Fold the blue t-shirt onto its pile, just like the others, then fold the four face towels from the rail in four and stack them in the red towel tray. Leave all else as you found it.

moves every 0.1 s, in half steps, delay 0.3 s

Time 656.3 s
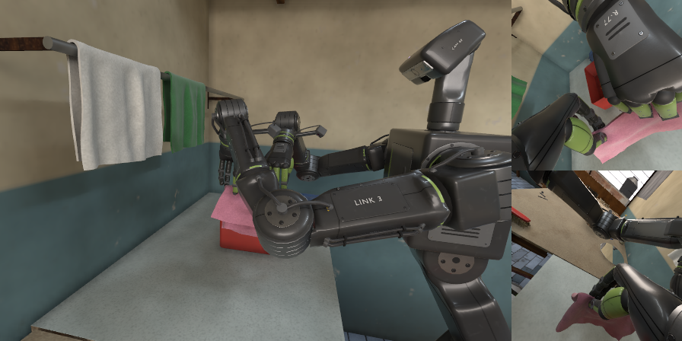C512 R520555416501600492468492406001t515536625i521552626m505552627r487548622l472549609e555552496 L487554423493600493494493400005t515472624i521452625m508452626r487453622l472451609e512546346

hold
hold
hold
hold
hold
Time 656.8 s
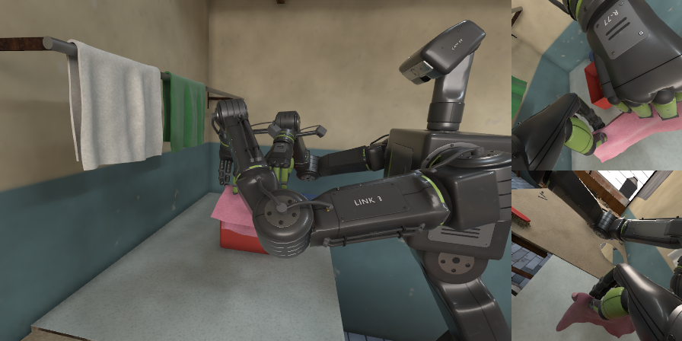C512 R520555416501600492468493406001t514536625i521552626m505552627r487548622l472549609e555552496 L487554423493600493494493400005t515472624i521452625m508452626r487453622l472451609e512546346

hold
hold
hold
hold
hold
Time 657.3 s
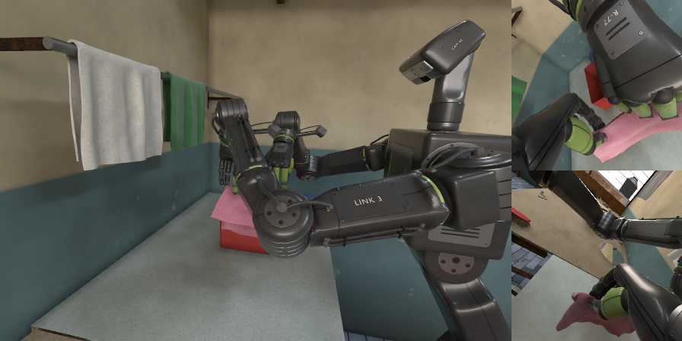C512 R520555416501600492468493406001t514536625i521552626m505552627r487548622l472549609e555552496 L487554423493600493494493400005t515472624i521452625m508452626r487453622l472451609e512546346

hold
B501496499
B502486497
B504474494
L503500512 B506463492
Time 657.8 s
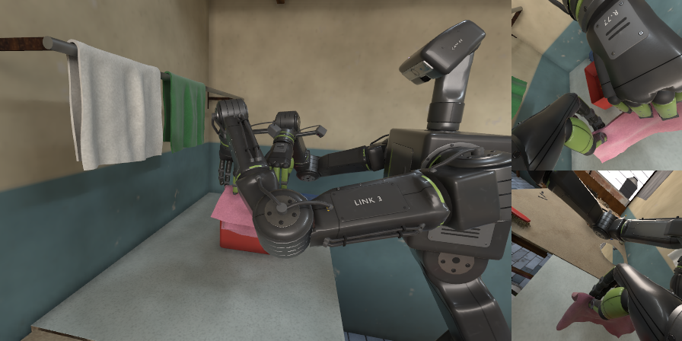C512 R520555416501600492468493406001t514536625i521552626m505552627r487548622l472549609e555552497 L487554423493600494494493400005t515472624i521452625m508452626r487453622l472451609e512546347

B508454490
B509448488
B509444487
B509443487
B509445488
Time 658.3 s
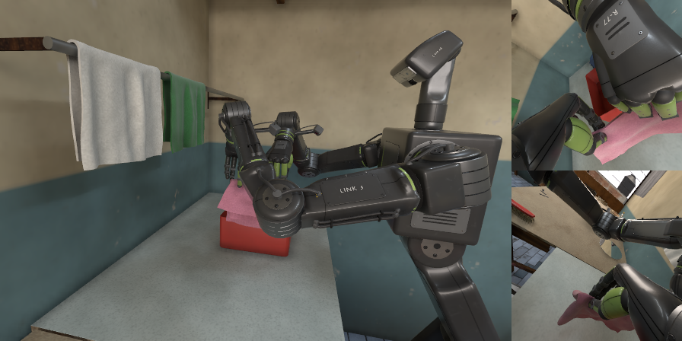C512 R523555441501600492465492407001t514536625i521552626m505552627r487548622l472549609e561553520 L491554449493600494490493401005t516472624i521452625m508452626r487453622l472451609e513546372

B508450489
B507457490
B506467492
B504478495
B502490498
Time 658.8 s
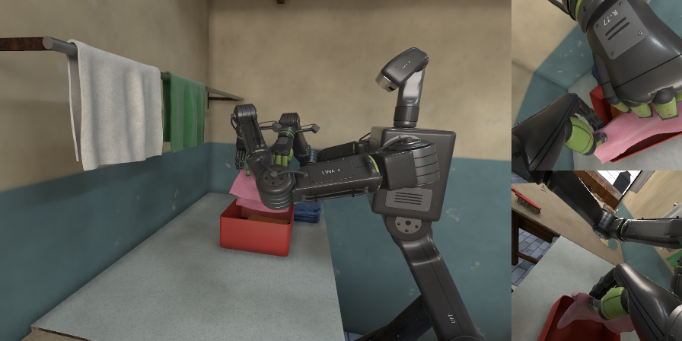C512 R528555475500600491460492408001t514536625i521552626m505552627r487548622l472549609e569552551 L496554484492600494486493401005t516472624i521452625m508452626r487453622l472451609e515546404

hold
hold
hold
hold
hold
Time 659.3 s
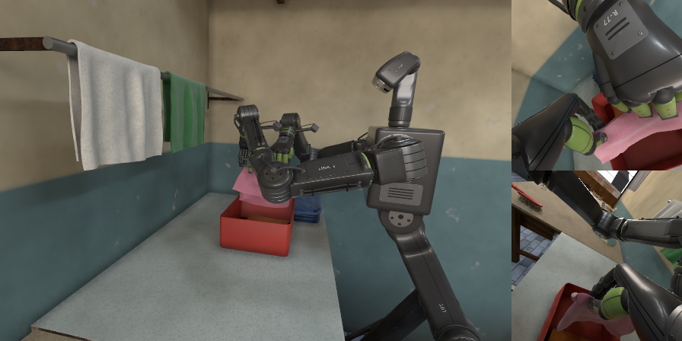C512 R529555480500600492460493409001t514536625i521552626m505552627r487548622l472549609e570552556 L497554489492600494485493401005t516472624i521452625m508452626r487453622l472451609e515546411

hold
hold
hold
R501498498 L501498498
hold
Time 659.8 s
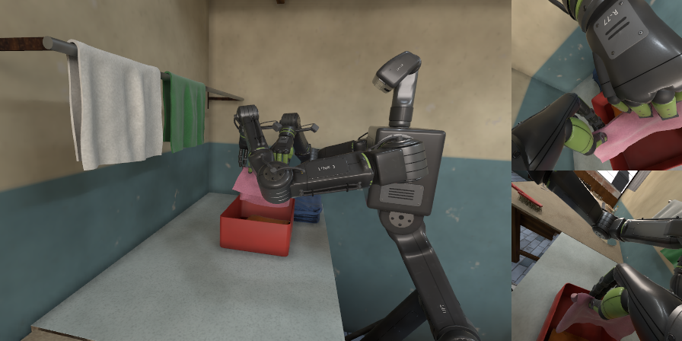C512 R529555481500600492460492409001t514536625i521552626m505552627r488548622l472549609e571552557 L497555490492600494485493401005t516472624i521452625m508452626r487453622l472451609e515546411

L502498499
hold
hold
hold
R501504502498500501500 L501504502498500501500
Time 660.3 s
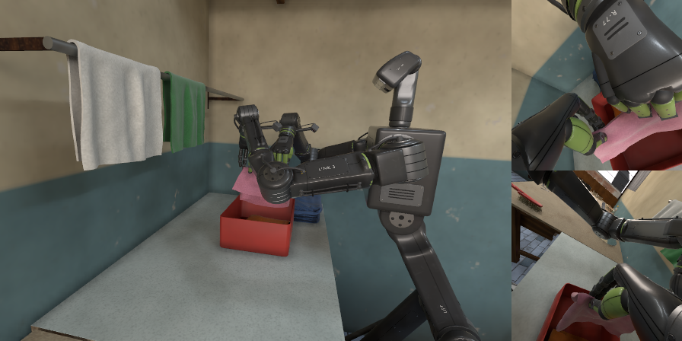C512 R529555481500600492460493409001t514536625i521552626m505552627r488548622l472549609e571552557 L497554490492600494485493401005t516472624i521452625m508452626r487453622l472451609e515546411

R498512507497502503500 L498512509494502502500
R495522512493502504500 L498522515492502502500
R492530515491502505500 L496528518490502503500
R492536517489504505500 L496536518488504503500
R494540516489504505500 L496540518486504504500
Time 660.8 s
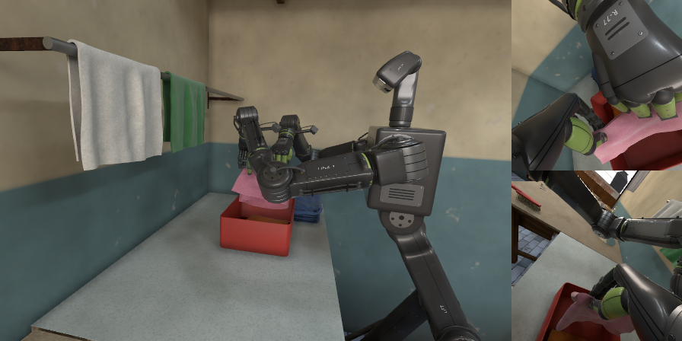C512 R527557482499599489459489409001t514536625i521552626m505552627r488548622l472549609e573555558 L496557491492599491485490402005t516472624i521452625m508452626r487453622l472451609e515546413

R497542513489502505500 L500542516486504504500t504460483
R501542510489502507500 L503542512486502504500
R502544508488502507500 L505544509486502504500
R504544507487502506500i498479490 L504544507488502501500
R503540505489500505500 L503540505488500503500
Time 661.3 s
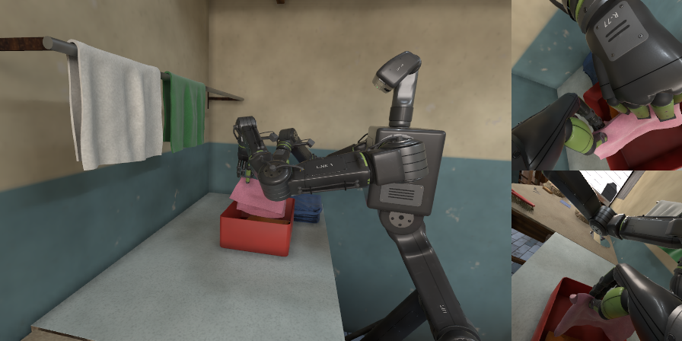C512 R525569485493597478458478412001t514536625i521553626m505552628r488548622l472549609e583566561 L495569496489597479482477404005t516472625i521452625m507452626r487453622l472451609e517547420

R503536505491500505500 L503536503490500503500
R502530501493500504500 L502526501492500502500
R502520501495500503500 L504518499494500502500
R502510499 L503508497
L501502498
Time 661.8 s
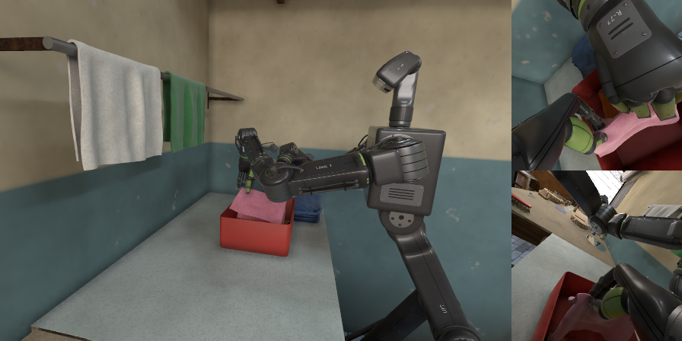C512 R526579487489594469459467415001t515537625i522553626m505552628r488548622l472549609e594575562 L495579497487594469482467407005t516472625i521452625m507452626r487453622l472451609e518549424

hold
hold
hold
hold
hold
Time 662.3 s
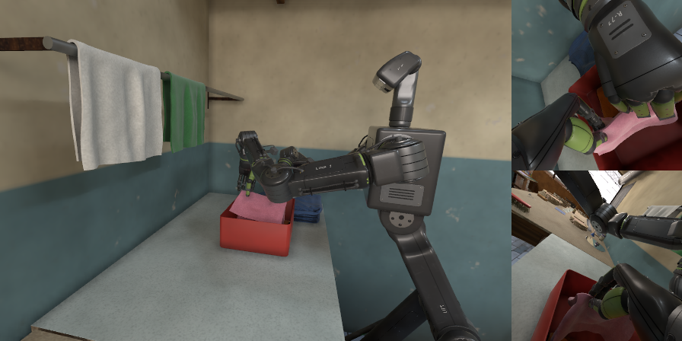C512 R526581487488594468459466415001t515537625i522553626m505552628r488548622l472549609e595576562 L495581497487594468482466408005t516472625i521452625m507452626r487453622l472451609e518550424

R503498495 L501498496
hold
hold
hold
hold
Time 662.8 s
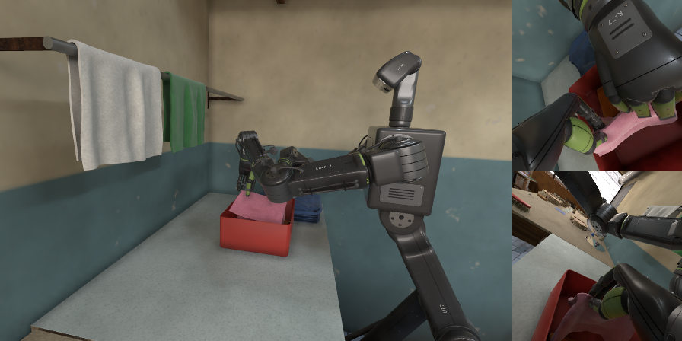C512 R526581487488594468459466415001t515537625i522553626m505552628r488548622l472549609e595576562 L495581497487594468482466408005t516472625i521452625m507452626r487453622l472451609e518550424

hold
hold
hold
hold
hold
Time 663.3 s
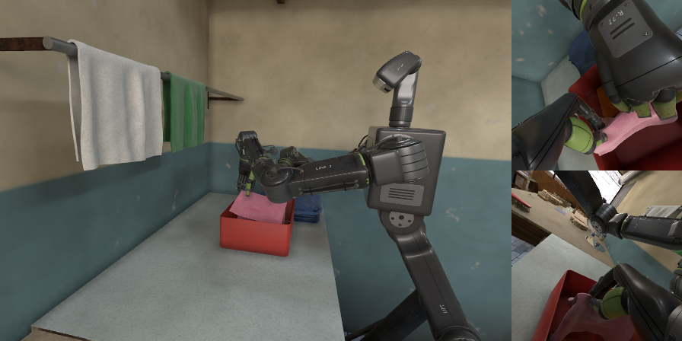C512 R526581487488594468459466415001t515537625i522553626m505552628r488548622l472549609e595576562 L495581497487594468482466408005t516472625i521452625m507452626r487453622l472451609e518550424

hold
hold
hold
hold
hold
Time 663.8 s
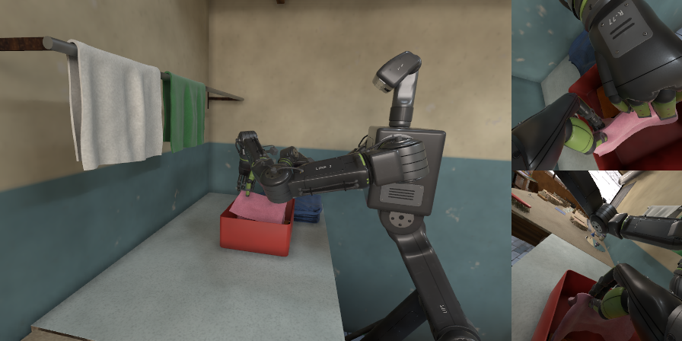C512 R526581487488594468459466415001t515537625i522553626m505552628r488548622l472549609e595576562 L495581497487594468482466408005t516472625i521452625m507452626r487453622l472451609e518550424

hold
hold
hold
hold
hold
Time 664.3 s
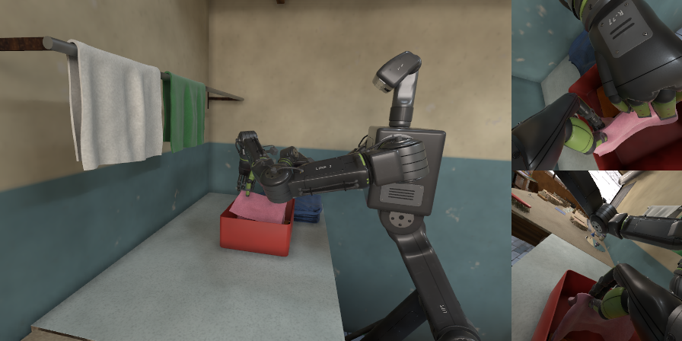C512 R526581487488594468459466415001t515537625i522553626m505552628r488548622l472549609e595576562 L495581497487594468482466408005t516472625i521452625m507452626r487453622l472451609e518550424

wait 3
R502502501 L504502501
R503510503 L505510503
R504516507 L504516507
R505520511 L505520511
R507522517 L509522516
R508524521502500499500 L510522520
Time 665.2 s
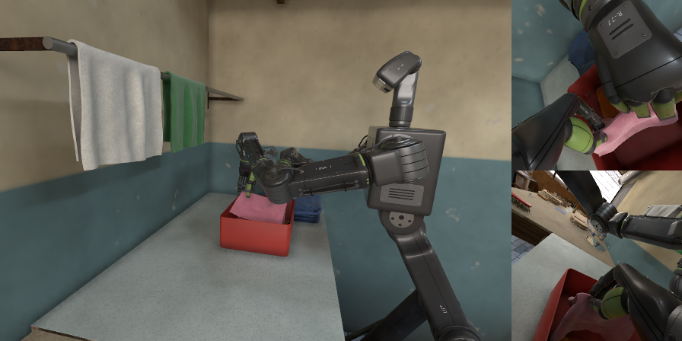C512 R526584488488594468459466415001t515537625i522553626m505552628r488548622l472549609e596576563 L496584498487594468482466408005t516472625i521452625m507452626r487453622l472451609e519551424

R508520523504500499500 L510520522
R511518524504500499500 L511518524
R511516526505500497500 L511516526502500499500t504460482
R511514526505500497500 L512516528
R511514526505500497500 L512516528504500499500
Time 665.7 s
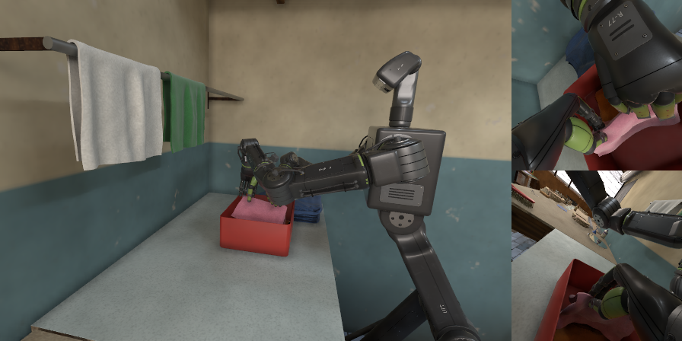C512 R528590495489595470459468415001t515537625i522553626m505552628r488548622l472549609e602577565 L498590505487594468482466408005t516472625i521452625m507452626r487453622l472451609e521553429

R511516526507500496500 L511516526506500500500
R511516526511500495500 L511514524508500500500
R511516526513500494500 L511516524508500498500
R509516525513500494500 L511516524508500498500
R509518525513500494500 L511516524510500499500e503500510
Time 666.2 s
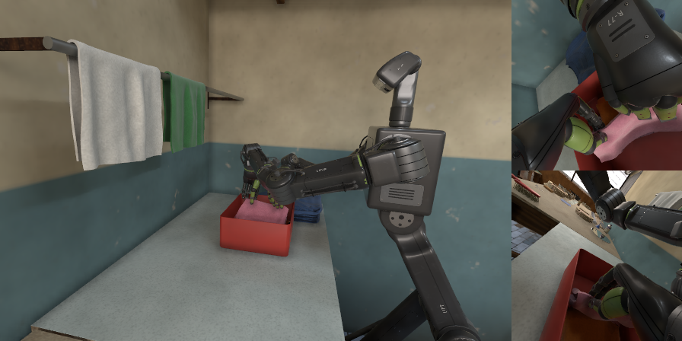C512 R531594502492597476458475413001t515537625i522553626m505552628r488548622l472549609e606575568 L500595512487595472482470406005t516472625i521452625m507452626r487453622l472451609e524555435

R510518522513500494500 L511516524510500499500e499492502
R510518520513500494500 L510518520512498499500e498498501
R508520521513500494500 L510520520514498498500e499504498
R509522518514500492500 L509522518515500496500e503512497
R509520516514500492500 L506520515515500496500e507518496
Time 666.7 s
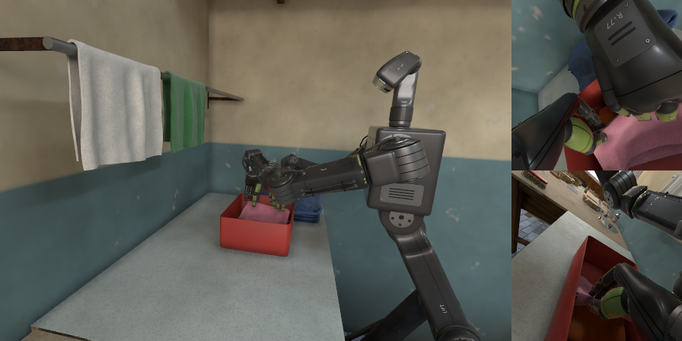C512 R533601510498599489457489411001t515536625i522552626m505552628r488548622l472549609e607573570 L503601521489598482482480404005t516472625i521452625m508452626r487453622l472451609e524556436

R506518513513500494500 L507520511514500498500
R505516509509500495500 L506516507510500499500
R503510505508500498500 L505510505508500500500
R504504501504500499500
R504500499 L502500499502500499500
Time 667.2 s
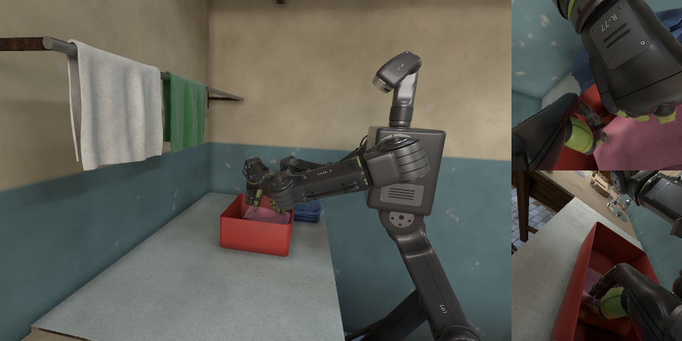C512 R535606515503600499456500410001t515536625i522552626m505552627r488547622l472549609e607572571 L504606525491599492481491402005t516471625i521451625m508452626r487453622l472451609e526560435

L501498498
hold
hold
hold
hold
hold
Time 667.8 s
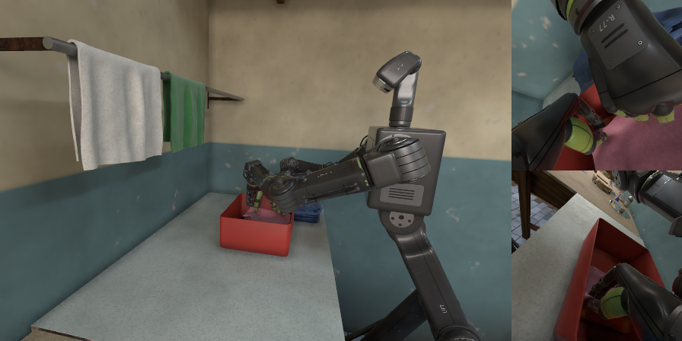C512 R535607516504600500456502410001t515536625i522552626m505552627r488547622l472549609e607572571 L505607526492599494481493402005t516471625i521451625m508452626r487453622l472451609e526561434

R501500498 L502500499
R500504500 L502504499
R500506500 L502504499
R502506499 L502504499
hold
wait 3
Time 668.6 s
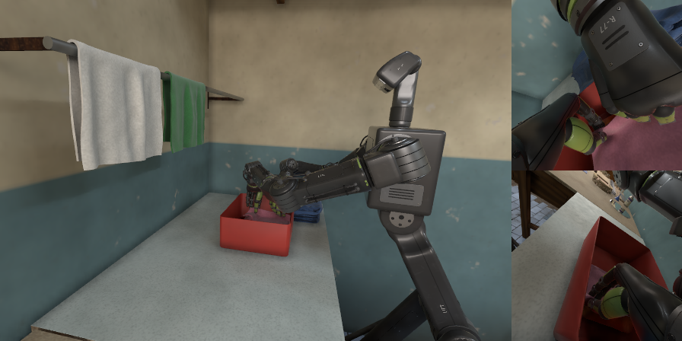C512 R535609516504600500456502410001t515536625i522552626m505552627r488547622l472549609e607572571 L505608526492599494481493402005t516471625i521451625m508452626r487453622l472451609e527561435

Rt504529486i498487493m500491494r499504500l499504501 Lt502469488i498514493m497507495r500495500l499496501
Rt501509496i499505500m499506499r499513501l498511501 Lt500487496i500495500m497493498r500490500l499491501
Rt500492499i499515500m499514498r500517500l499517501 Lt499502500i500484500m498486500r499482500l499484501
Rt500488500i499516500m500512499r501512500l501517500 Lt499505500i500483500m499483499r500487500l501483500
Rt500485501i499513499m500512499r501508499l502508499 Lt499508501i499485499m499485499r501492499l501489499
Rt500493501i499505500m500505500r500506500l501505499 Li499493499m499492499r501494500l501494499
Rt500499500i499500500 L503498497t500502500i500499500m500496500
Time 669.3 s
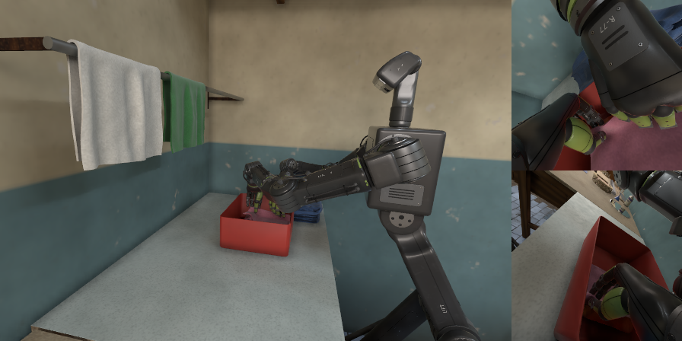C512 R535609516504600500456502410012t515535623i521562626m504561626r487561622l471563610e607572571 L505608526492599494481493402015t515470624i521440626m505440626r487440622l471438610e527561435

Ri500498500 Li500502500
Lt500499500r500499500
hold
Lt500498500m500498500r500503500l500503500
Lt501494499i500502500m500501500r500504500l500504500
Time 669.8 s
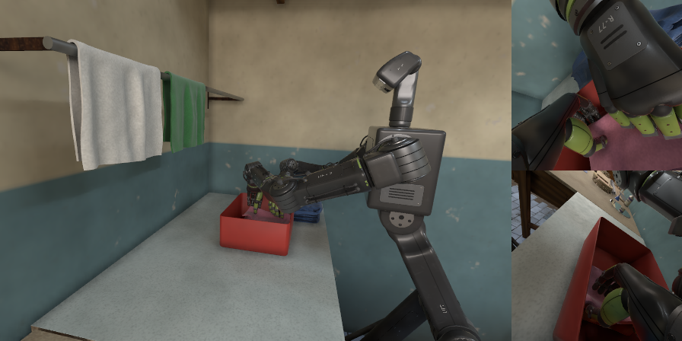C512 R535609516504600500456502410028t515525624i521569625m504569626r487569622l472571609e607572571 L505609526492600494482493402030t515475624i521431625m504430625r488431622l472429609e527562435

Lt501491498i500504499m500502500
Lt501493498
Lt500497500i500502500r500502500l501502500
Lt500501500
Lt499502501i500500501
Lm500501500r500501500l500501500
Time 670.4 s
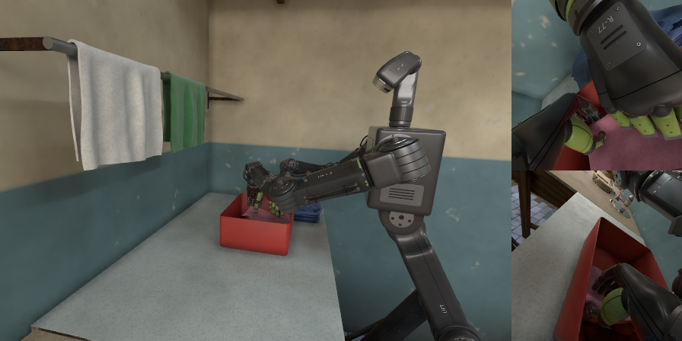C512 R535609516504600500456502410028t515525624i521569625m504569626r487569622l472571609e607572571 L505609526492600494481493402020t516468623i521435625m504432625r488437622l473435609e527562435

R501492498 L499492498t500502501r500501500l500501500
R502482499 L500482500r500502500l500502500
R502470501 L502470499
R504458499 L502456501500502500500
R503446497496500501500 L500446500498502501500
R501438498493500504500 L501438498496500501500t500504500i500497500m500498501r500492500l500492500
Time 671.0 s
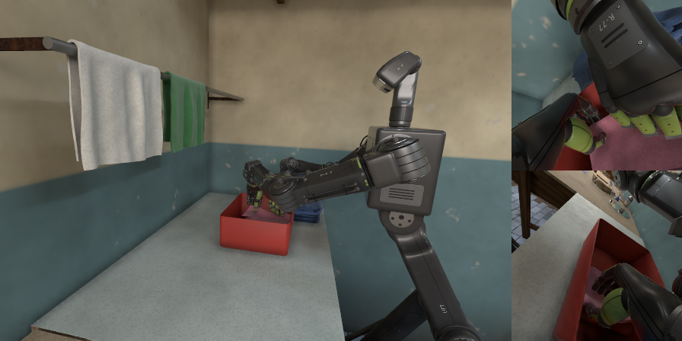C512 R535605516504600500456502410028t515525624i521569625m504569626r487569622l472571609e607571571 L505606527492600494481493402022t515470624i521435625m504433625r488438622l473436609e526560435

R503436495493500504500 L502436493492500500500e485448504
R501436489491500505500 L503436489492500500500l500494500e481442505
R500438485489498505500 L500436484490500503500e486450504
R499440482487500506500 L499440480488500503500
R500444475487500506500 L498444476488500501500
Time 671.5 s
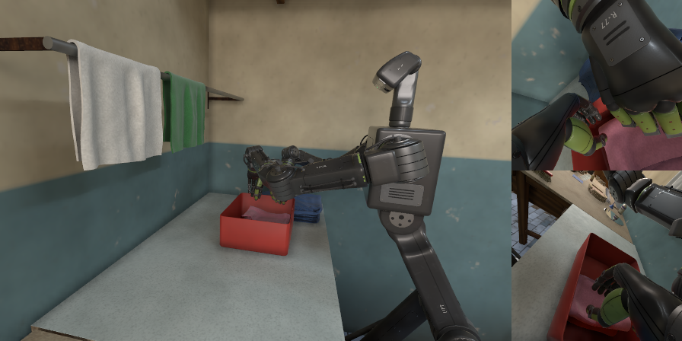C512 R535590515501600494456495410028t515525624i521568625m504569626r487569622l472571609e605567574 L505590526491599490481488403027t515474624i521432626m504431626r488431622l473429609e522549436

R499450471487500506500 L499450471490500501500
R499458471487500506500 L497458472490500503500
R498470476491500505500 L496468476492500502500
R500480484495500503500 L500480484
R500490492
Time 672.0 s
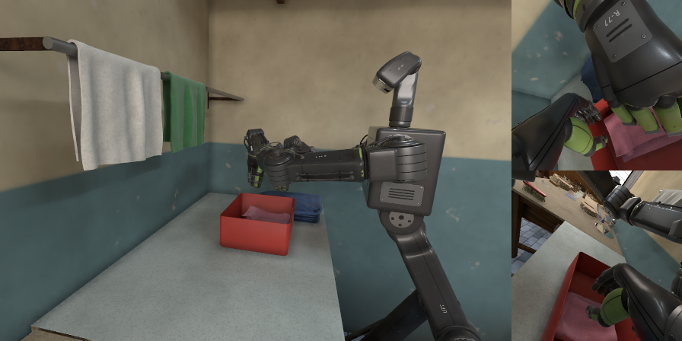C512 R535576509496598482457482411028t515525624i521568625m504569626r487569622l472571609e602566573 L504576519489597480481478404028t515474624i521432626m504431626r488431622l473429609e520540436

L501496496
hold
hold
hold
hold
L503500495
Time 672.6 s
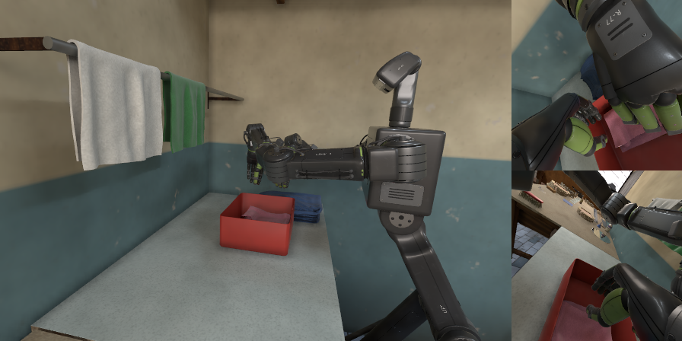C512 R534573507494598480458479412028t515525624i521568625m504569626r487569622l472571609e602566573 L503573518489597478481476405028t515474624i521432626m504431626r488431622l473429609e519538435

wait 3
B500503500
B500511503
L500496494500500500500 B499524506
L497496488 B499538509
B498549511
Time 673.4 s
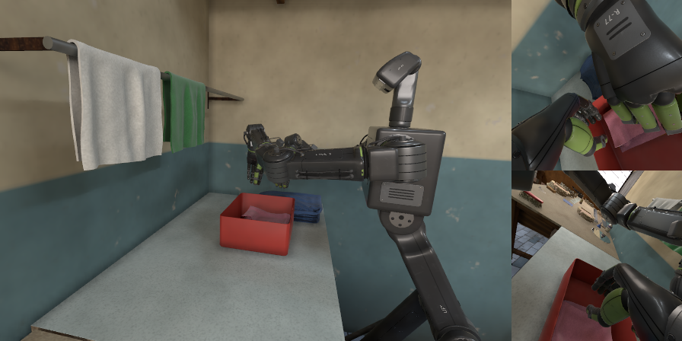C512 R534574506494598479458479412028t515525624i521568625m504569626r487569622l472571609e601566571 L503574516489597478482476405028t515474624i521432626m504431626r488431622l473429609e519539433

B498556513
B498559513
B498559513
B498555513
B498548511
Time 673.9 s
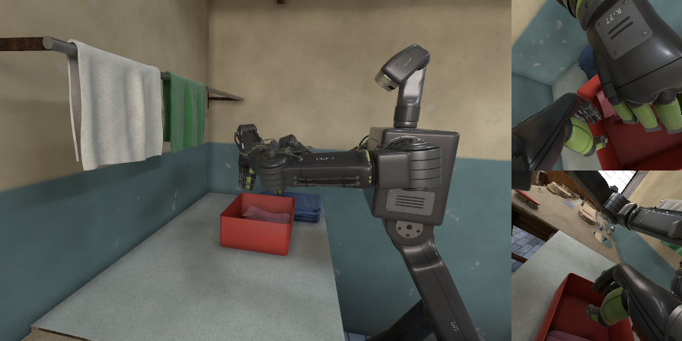C512 R524573479495598480461479410028t515525624i521568625m504569626r487569622l472571609e587566545 L493574487490597478485476404028t515474624i521432626m504431626r488431622l473429609e512539403

B498538509
B499526506
B500513503
hold
hold
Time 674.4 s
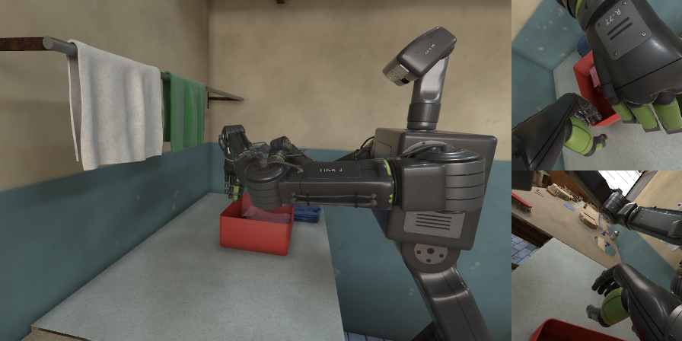C512 R516573450496598480465480409028t515525624i521568625m504569626r487569622l472571609e578566521 L484573457491597477489477403028t515474624i521432626m504431626r488431622l473429609e507538377

hold
hold
R501496489
hold
hold
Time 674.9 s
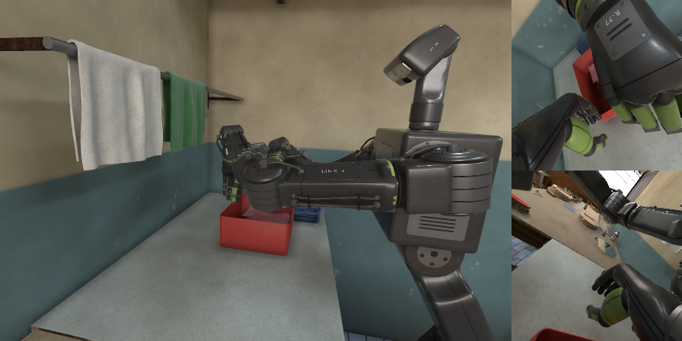C512 R516574450496598479465479409028t515525624i521568625m504569626r487569622l472571609e577566520 L484574457491597477489476404028t515474624i521432626m504431626r488431622l473429609e507538376

hold
R503496505498504501500t500497500i500502500m500502500r500503500l500503500 L503496487504496501500t500502500i500498500m500499500r500499500l500498500
R505494511494508502500t500485500i500514500m500514500r500515500l500514500 L502492470510490499500t500514500i500487500m500487500r500488500l500486500
R506490515492512502500t500484500i500515500m500515500r500515500l500515500 L504488453518486499500t500516500i500485500m500485500l500484500
R508486521490516503500l500511500 L505486443523482500500r500488500
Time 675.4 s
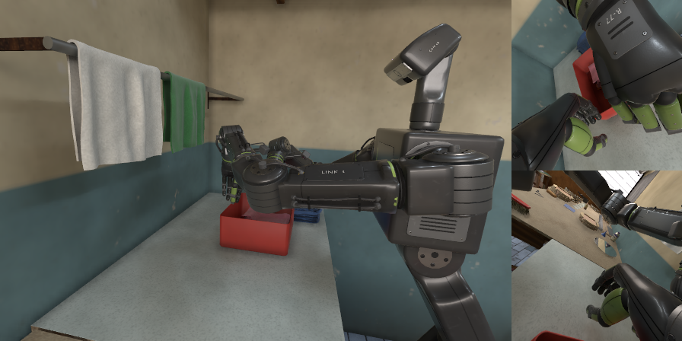C512 R516573449496598479465479409028t515525624i521569625m504569626r487569622l472571609e578566520 L484574456491597477490476403028t515474624i521432626m504431626r488431622l473429609e507539374

R507484525489520505500 L508482436527478499500
R504482530487522506500 L508480436529478499500i500498500
R502480531486524504500i500501500 L506478438529476499500
R499478527486524504500 L505478443528476497500
R498476523486522504500 L504478447529476499500
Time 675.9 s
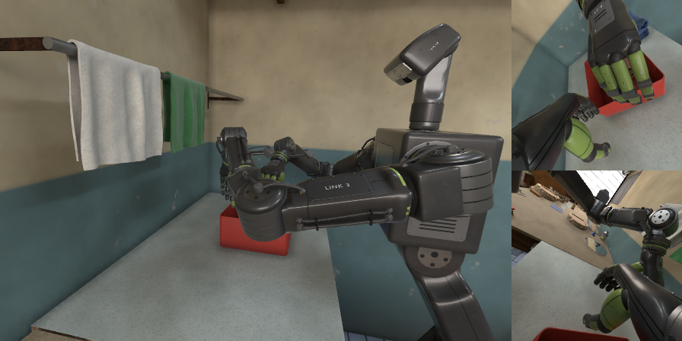C512 R516570455489595471453470417059t515509624i521584625m504584626r487584622l472587609e589565525 L485570443493600496506497400059t515490624i521416626m504416626r487416622l473413609e505548350

R497476519486522504500 L504476451529476499500
R493474514486522504500 L503474458529476499500
R490474511485522506500 L500474463529478499500
R488472507486526510500 L500474469530482502500
R485470506488528516500 L500472475531486506500
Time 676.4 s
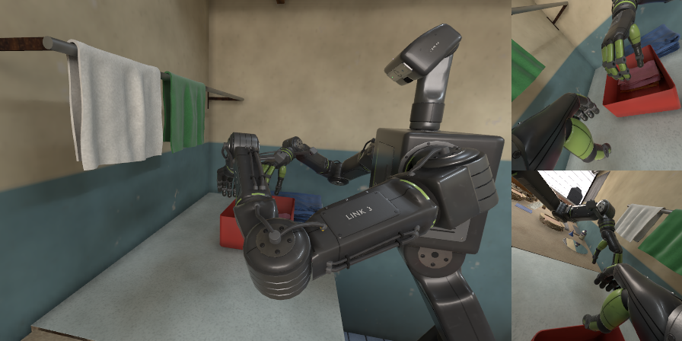C512 R515564462479590463438458434060t515509624i521584625m504584626r487584622l472587609e599564528 L486564430492597522528524407060t515491624i521416626m504416626r487416622l473413609e512556328

R481466505489528520500 L500466477531490508500
R475462507489528522500 L500464477531492508500
R469460506487528522500 L499462480531492508500
R463460508487528522500 L499462482532492510500e529516469
R462462506487530522500 L500462484532492510500
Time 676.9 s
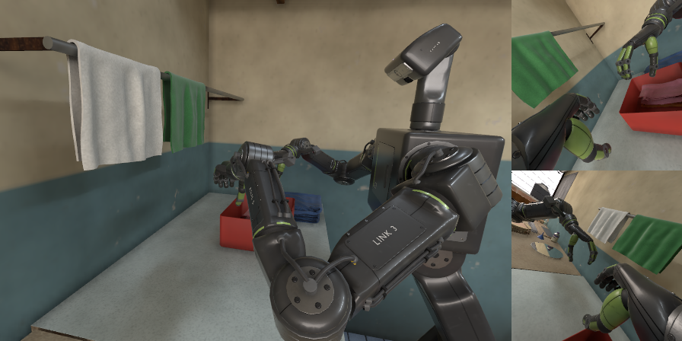C512 R510556464458581459430442457060t515509624i521584625m504584626r487584622l472587609e605565528 L486556424483586548538550423060t515491624i521416626m504416626r487416622l473413609e520562316

R464462505489530522500 L501462487532492510500
R469464506490528523500 L502466491532490512500
R471468506493524527500 L503470495531490515500
R474472505496522530500 L499472498527488517500
R477474506499518533500 L494474500525486522500
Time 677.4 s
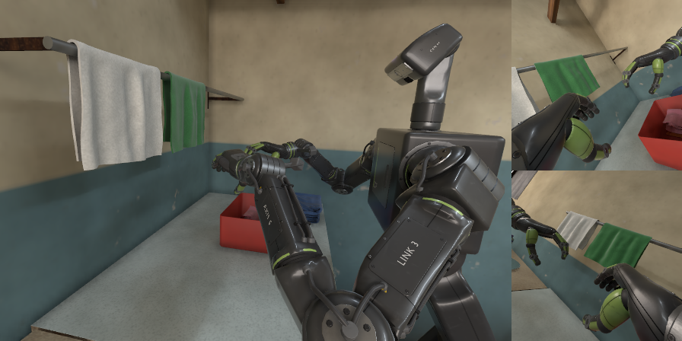C512 R498545467432565466436425484060t515509624i521584625m504584626r487584622l472587609e598577519 L485545421471566569537574444060t515491624i521416626m504416626r487416622l473413609e528569311

R477476506501516535500 L488476503525486524500
R476478504501516535500 L483476507525486524500
R478478502499516535500 L475478507525486524500
R478480504499516535500 L471480508525486524500
R480482503500516531500 L472482510522486521500
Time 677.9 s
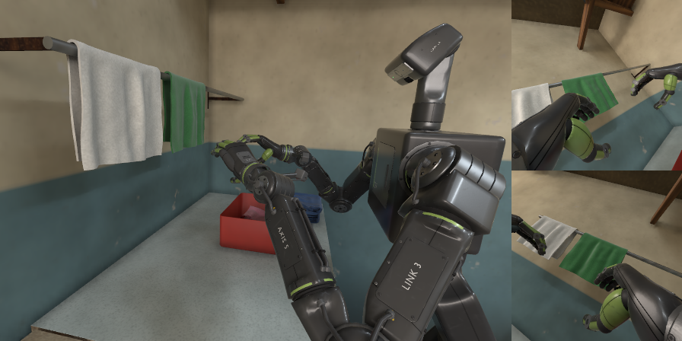C512 R490537469411540478460409496060t515509624i521584625m504584626r487584622l472587609e593592503 L482537421452540578526592469060t515491624i521416626m504416626r487416622l473413609e537585320

R482484503500514529500 L473484509520488520500
R488486501500510523500 L479488506517490516500
R494490500500506516500 L485492504511494511500
R498494499 L494494502505496505500
R500498500499502502500 L500496500502498501500
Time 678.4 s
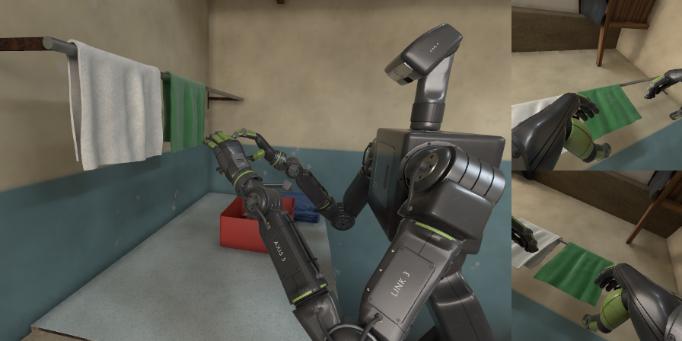C512 R484531470401512491488401501060t515509624i521584625m504584626r487584622l472587609e589600485 L474531424438512577509599491060t515491624i521416626m504416626r487416622l473413609e542594336

R502498499
R504498499500500500500
hold
hold
L502498501
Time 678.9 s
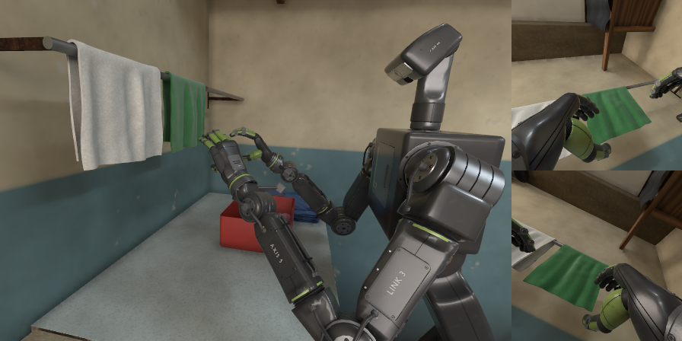C512 R483530471400507493493400501060t515509624i521584625m504584626r487584622l472587609e588601482 L472530424436507576505600496060t515491624i521416626m504416626r487416622l473413609e542595338

L502496501
L502496501
hold
hold
hold
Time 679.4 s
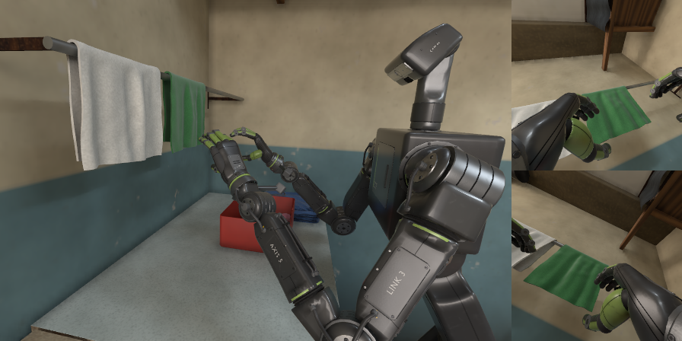C512 R483530471400507493493400501060t515509624i521584625m504584626r487584622l472587609e588601482 L472530424436507576506600496060t515491624i521416626m504416626r487416622l473413609e542595339

R502498499501502504500 L504498499503498503500
R500496500502502508500 L502498499504494507500
R496496501501504512500 L499498502505490511500
R492496502502506516500 L493498504508486514500
R486496504503506520500 L485498506511484518500
R479494506504506522500 L477496508511482520500
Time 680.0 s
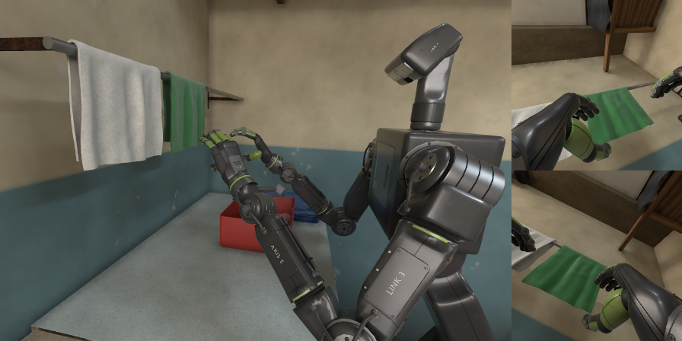C512 R482530471400502495498400500060t515509624i521584625m504584626r487584622l472587609e588601480 L472530424432502574501600498060t515491624i521416626m504416626r487416622l473413609e544597342

R473494507506506521500 L472496510511480520500
R469492508506508521500 L468496511511480520500
R465492509504508522500 L464496512511482520500
R461492510504506522500 L462494514511482520500
R456492512503504518500 L457494516509482518500e468476542
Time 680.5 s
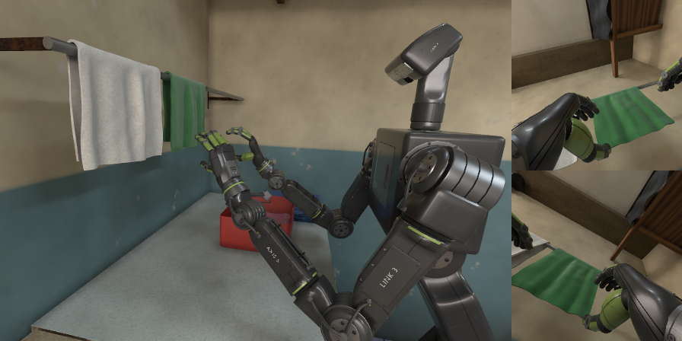C512 R476528473402482501518402495060t515509624i521584625m504584626r487584622l472587609e582600475 L464529426422481560482598507060t515491624i521416626m504416626r487416622l473413609e547599358

R450492513502502514500 L451494517506484513500e453468525
R446490514503502512500 L444492517505486509500e447462518
R444490517503500510500 L444492517503488510500e444456517
R454492514502500506500 L454494512502490508500e451458511
R467494509501500504500 L465494509501492504500e463466508
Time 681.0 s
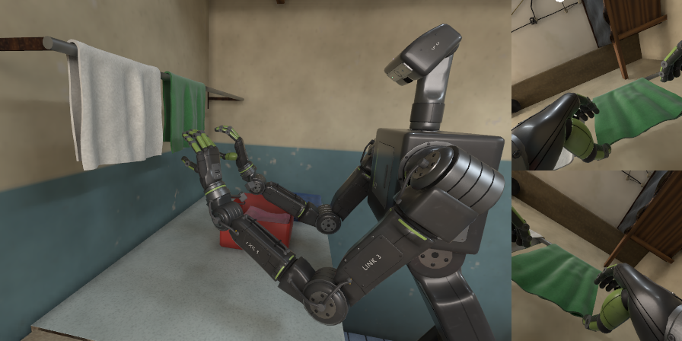C512 R461526477406466504534406492060t515509624i521584625m504584626r487584622l472587609e568594474 L449527431418464545465593511060t515491624i521416626m504416626r487416622l473413609e538592369

R485496504 L485494504e479480506
R498496501 L498496499500498500500e492494502
hold
hold
hold
